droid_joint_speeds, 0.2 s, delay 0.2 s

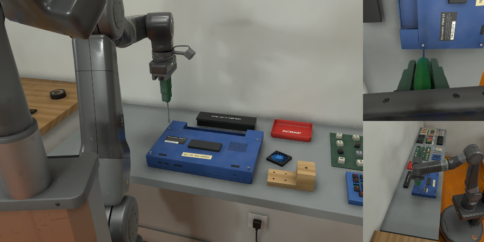R joints 6 25 74 0 81 99, 533 -116 988, 0 0 -100, -97 26 0, 24. Torso joints 326. Base. Camera -486 -192 1438, 88 3 -47, 0 -100 -5

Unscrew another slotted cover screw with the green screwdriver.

[0.00, 0.00, 0.00, 0.01, 0.00, 0.01, 1.00, 0.000, 0.000, 0.000, 0.00]
